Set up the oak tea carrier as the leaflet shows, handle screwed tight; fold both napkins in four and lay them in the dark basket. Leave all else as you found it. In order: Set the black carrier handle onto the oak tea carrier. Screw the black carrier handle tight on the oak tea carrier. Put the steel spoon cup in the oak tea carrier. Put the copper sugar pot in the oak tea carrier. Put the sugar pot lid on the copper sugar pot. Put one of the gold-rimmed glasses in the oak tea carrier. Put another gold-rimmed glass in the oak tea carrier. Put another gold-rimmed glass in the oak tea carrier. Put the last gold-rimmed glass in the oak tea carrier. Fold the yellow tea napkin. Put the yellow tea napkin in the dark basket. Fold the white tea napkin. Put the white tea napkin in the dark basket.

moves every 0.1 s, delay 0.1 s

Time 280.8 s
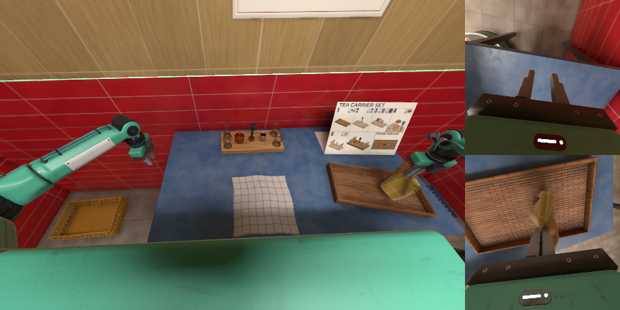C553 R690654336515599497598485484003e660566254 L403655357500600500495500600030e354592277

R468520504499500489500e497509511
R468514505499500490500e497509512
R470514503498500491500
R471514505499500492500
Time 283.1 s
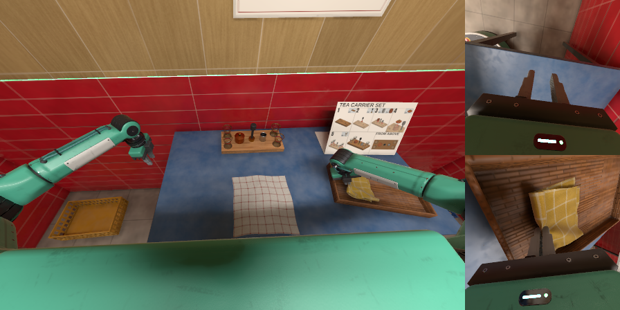C553 R648682343556583490581444486003e650588276 L403655356500600500495500600030e354592277

R500499499 L531506477
L539508472
L544508468
R499499499 L546509467
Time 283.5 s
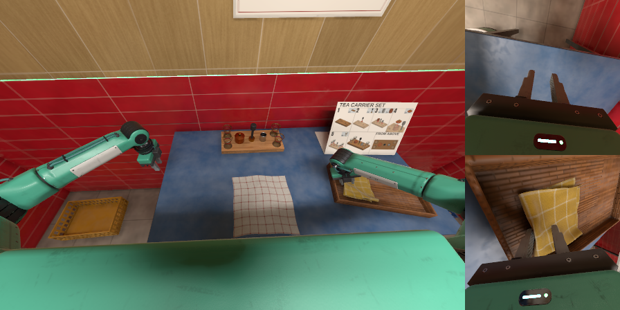C553 R648682343556583490581444486034e650588276 L417658347500600500495500600030e356597277

R496497500 L546509467
R492495501 L545509467
R489493501 L545509467
R488489501 L545509467
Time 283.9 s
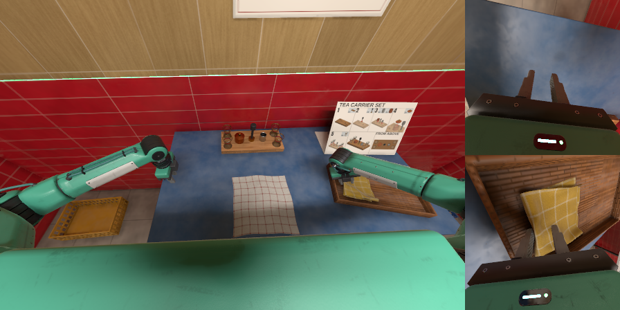C553 R646681343556583490581444486034e650588277 L437662333500600501495499600030e362605279

R491479500 L546509467
R492472499 L545508467
R486474491500495501500 L545509467500501500500
R478481484500489503500 L545509468
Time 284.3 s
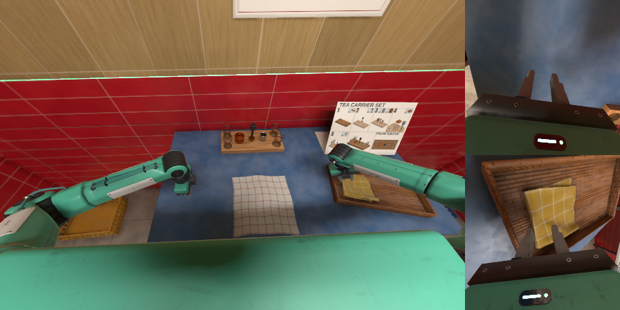C553 R642673344555583491582444487034e651584275 L457666319500600501496499600030e373615284

R474491479500485505500 L545509467
R472498479500483506500 L545508467500500499500
R471502479500482506500 L546509467
R472502480499482506500 L545509468
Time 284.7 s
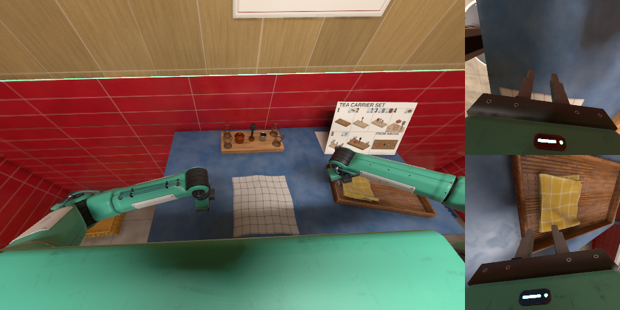C553 R631669336550587503586450507034e655580268 L477670306500600501496499600030e389627287

R473502480499483507500 L545509468
R473501480499483507500 L544508468
R474501480498482506500 L543508468
R475501481497482505500 L539509471
